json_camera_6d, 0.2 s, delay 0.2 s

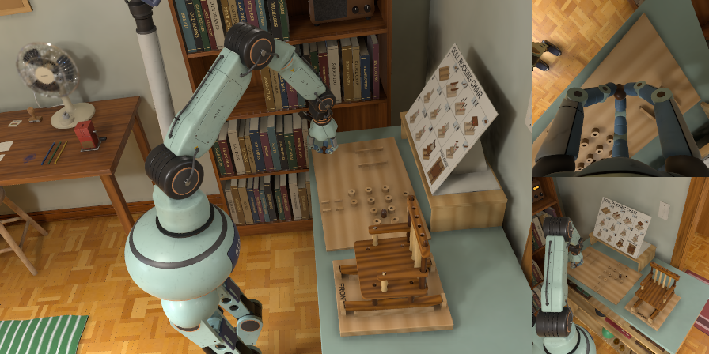R 202 -98 1772, 14 58 80, 94 -33 7, 12, tips 0 -14 146, 12 7 145, -11 7 146. Base. Camera 1165, -15 -76 -63
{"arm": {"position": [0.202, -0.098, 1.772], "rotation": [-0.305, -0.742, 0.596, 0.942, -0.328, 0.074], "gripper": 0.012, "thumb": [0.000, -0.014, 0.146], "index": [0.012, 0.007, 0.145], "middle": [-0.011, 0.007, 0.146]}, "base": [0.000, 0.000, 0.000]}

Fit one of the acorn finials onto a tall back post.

{"arm": {"position": [0.225, -0.072, 1.654], "rotation": [-0.308, -0.720, 0.622, 0.942, -0.325, 0.090], "gripper": 0.000, "thumb": [0.000, 0.003, 0.136], "index": [-0.009, -0.006, 0.131], "middle": [0.011, -0.006, 0.131]}, "base": [0.000, 0.000, 0.000]}
